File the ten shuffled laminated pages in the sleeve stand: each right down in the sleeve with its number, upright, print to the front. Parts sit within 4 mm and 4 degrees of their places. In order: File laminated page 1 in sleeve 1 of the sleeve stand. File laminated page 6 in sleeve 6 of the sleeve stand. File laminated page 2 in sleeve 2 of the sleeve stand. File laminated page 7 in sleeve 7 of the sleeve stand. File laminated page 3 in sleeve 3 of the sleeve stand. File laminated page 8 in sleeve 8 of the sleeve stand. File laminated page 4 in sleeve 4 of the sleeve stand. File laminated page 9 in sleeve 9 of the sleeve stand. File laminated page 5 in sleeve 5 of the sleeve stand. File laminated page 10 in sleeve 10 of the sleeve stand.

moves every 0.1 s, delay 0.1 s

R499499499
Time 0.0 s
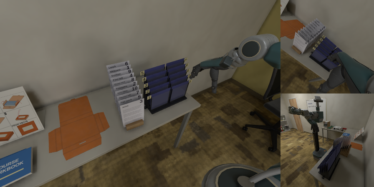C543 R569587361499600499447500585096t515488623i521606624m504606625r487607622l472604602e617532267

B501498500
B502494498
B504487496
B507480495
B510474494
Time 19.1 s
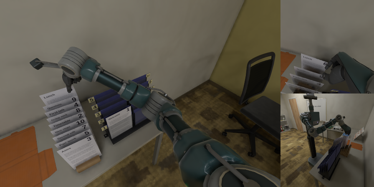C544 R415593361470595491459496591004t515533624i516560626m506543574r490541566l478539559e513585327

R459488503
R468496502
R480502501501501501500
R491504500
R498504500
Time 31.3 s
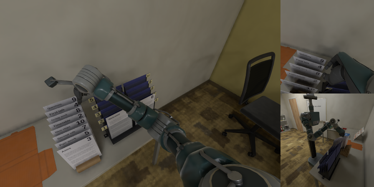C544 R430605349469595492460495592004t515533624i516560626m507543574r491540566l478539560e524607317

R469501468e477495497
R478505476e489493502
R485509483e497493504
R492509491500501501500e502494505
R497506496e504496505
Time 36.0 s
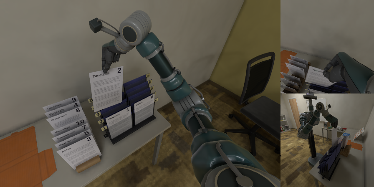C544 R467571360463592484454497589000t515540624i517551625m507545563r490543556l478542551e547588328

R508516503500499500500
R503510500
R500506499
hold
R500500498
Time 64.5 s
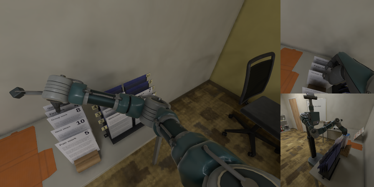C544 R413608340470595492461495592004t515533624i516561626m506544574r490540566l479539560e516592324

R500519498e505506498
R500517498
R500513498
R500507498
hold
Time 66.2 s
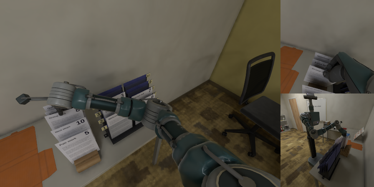C544 R413610340469595492461495592000t515539624i517550625m506544572r490540564l479539558e516592324

R500449498499500500500m500500497r500500497l501501497e490473509
R501443499m500500497e489468510
R504440501m500500497r500500497l500500498e490468509
R509440504m500500497r500500497l500500498e493469508
R515440509e498465509
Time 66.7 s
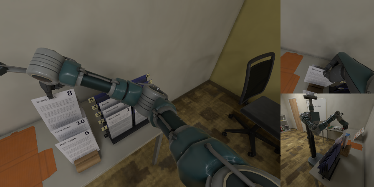C544 R415581341469595491461496592000t515540624i517551625m506544568r491540560l479539554e511576329

R521441513m500500497r499501498l500501498
R527442519
R532446525i502489496m500500497r500501499l500501499
R537454531500499501500
R542464535m500501499r500501499l500501499
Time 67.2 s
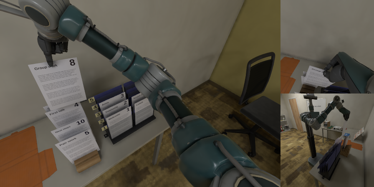C544 R426553351470595491461496592000t515540624i518551626m506544564r490541557l479541552e515562333

R547476538499499501500
R548487539499499501500
R549495537499498501500t502511496r500501499
R550499534e537501502
R552500530500499501500
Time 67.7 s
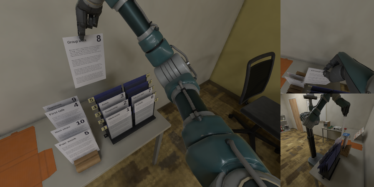C544 R451541372468594489458497591000t515540624i519551626m506545563r490542556l478542551e530557336

R554499526499499502500
R555502522499498502500
R554507518
R550515514500499501500
R545524509499499501500
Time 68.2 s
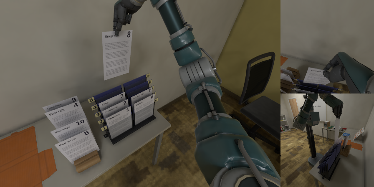C544 R480543387466593487456497590000t516540624i519551626m506545563r490542556l478542551e550560335

R538533506499499500500
R531539503500499500500
R523539501t503511496r499501500
R515533500
R508523499
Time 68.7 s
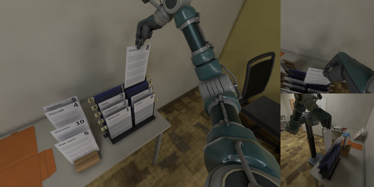C544 R501563391465592485455497589000t516540624i519551626m506545563r490543556l478542551e569573327

R502514498
R500507498
hold
hold
hold
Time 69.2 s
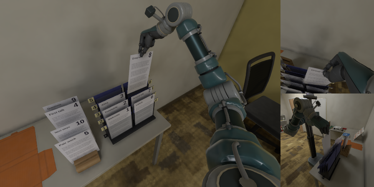C544 R502568392465592485455497589000t516540624i519551626m506545563r490543556l478542551e571575326

R500507498500506498500
R499515497501511495500
R499518497501508496500
R499517498501503499500e509505494
R500513498504500502500
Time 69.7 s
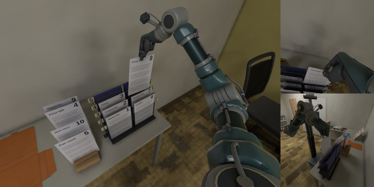C544 R502574391468594489464498593000t516540624i519551626m506545563r490543556l478542551e573577324

R501508498507500505500
R501508498506500504500
R502510499503500502500
R504513503
R506514505
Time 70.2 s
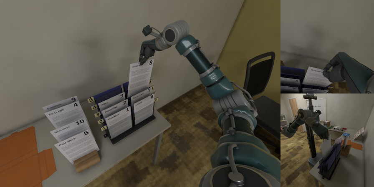C544 R503580392463593496464489593000t516540624i519551626m506545563r490543556l478542551e579580320

R499518500501501497500
R490523493502502494500
R485531491502502493500t504511496
R486538492501501494500
R490542494500501495500
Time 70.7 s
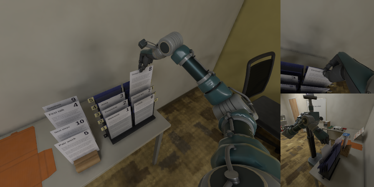C544 R500595391470595499466490593000t517540624i519551626m506545563r490543556l478542551e579586318

R495542495500500497500
R497536497
R499528498500500499500
R500518498
R500510498
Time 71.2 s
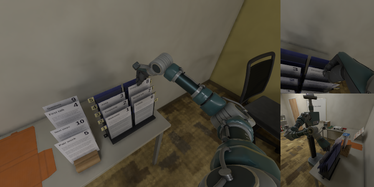C544 R498613390474596499465492593000t517540624i519551626m506545563r490543556l478542551e579591314

R499504498
hold
hold
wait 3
R500498499
hold
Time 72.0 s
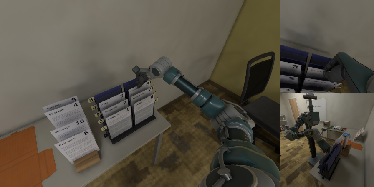C544 R498616390474597499465492593000t517540624i519551626m506545563r490543556l478542551e579592314

hold
hold
R499501498t502506498i500494498
R499503498t501500500i500501500
R499503498t500499500
Rt500499500i500502500
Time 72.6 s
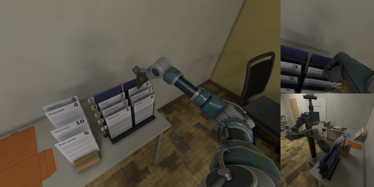C544 R498617390474597499465492593000t517539624i518551626m506545563r490543556l478542551e579592314

Rt500499500i500503501
Rt501498499i500507501
Rt500494500i499512500m500499504r500499502l500500502
Rt499494500i497510499m500499507r500498506l500499503
Rt499497501i498506499m500498507r500499505l501498506
